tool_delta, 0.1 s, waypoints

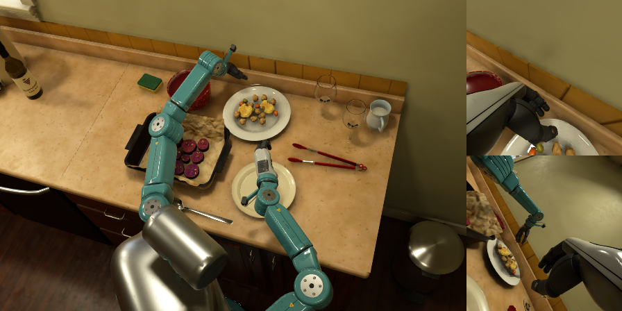R -33 1245 768, 21 72 67, -18 -64 75, 26, tips 15 26 125, 21 67 126, 5 67 125. L -120 1299 1173, 69 72 1, 48 -44 -76, 32, tips 15 -24 125, 21 -71 125, 4 -71 126. Camera 1421, -10 84 53, 99 12 0

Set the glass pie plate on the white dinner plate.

R500500500500500500499t500500500i500500500m499500499 L490535461501500500501t500500500i500500500m500500500
